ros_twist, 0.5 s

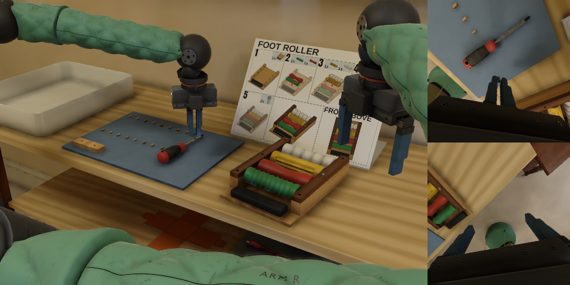R 603 -497 249, 1 0 -100, -48 -88 -1, 110. L 773 -11 98, 0 0 -100, 68 -73 0, 8. Base. Camera -125 -674 611, 75 50 -44, 56 -83 0

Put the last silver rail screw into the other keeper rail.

right_twist: {linear: {x: 0.000, y: 0.000, z: 0.000}, angular: {x: 0.00, y: 0.00, z: 0.00}}
right_gripper: {position: 0.110}
left_twist: {linear: {x: 0.048, y: -0.153, z: -0.003}, angular: {x: -0.01, y: 0.01, z: 0.70}}
left_gripper: {position: 0.000}
cmd_vel: {linear: {x: 0.000, y: 0.000}, angular: {z: 0.000}}
